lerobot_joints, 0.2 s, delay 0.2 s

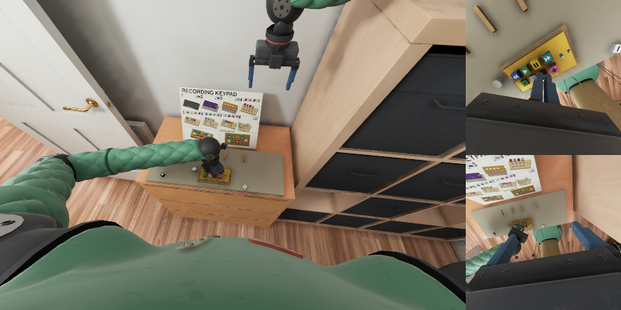R joints 127 30 -125 120 113 -64 74, 637 -61 461, 0 0 -100, 0 -100 0, 110. L joints 39 46 -75 126 48 -90 30, 495 134 65, 0 0 -100, -71 -71 0, 5. Torso joints 837. Camera 133 8 803, 54 5 -84, 10 -100 0
{"right_j1.pos": 127.4, "right_j2.pos": 30.2, "right_j3.pos": -125.4, "right_j4.pos": 119.7, "right_j5.pos": 112.7, "right_j6.pos": -63.6, "right_j7.pos": 74.0, "right_grip.pos": 100, "left_j1.pos": 39.0, "left_j2.pos": 46.2, "left_j3.pos": -75.5, "left_j4.pos": 125.8, "left_j5.pos": 48.1, "left_j6.pos": -90.0, "left_j7.pos": 30.1, "left_grip.pos": 4, "t1.pos": 837.3}

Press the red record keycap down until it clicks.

{"right_j1.pos": 127.3, "right_j2.pos": 30.2, "right_j3.pos": -125.4, "right_j4.pos": 119.6, "right_j5.pos": 112.7, "right_j6.pos": -63.6, "right_j7.pos": 74.0, "right_grip.pos": 100, "left_j1.pos": 38.6, "left_j2.pos": 46.1, "left_j3.pos": -75.7, "left_j4.pos": 125.1, "left_j5.pos": 47.6, "left_j6.pos": -89.4, "left_j7.pos": 29.8, "left_grip.pos": 7, "t1.pos": 837.3}
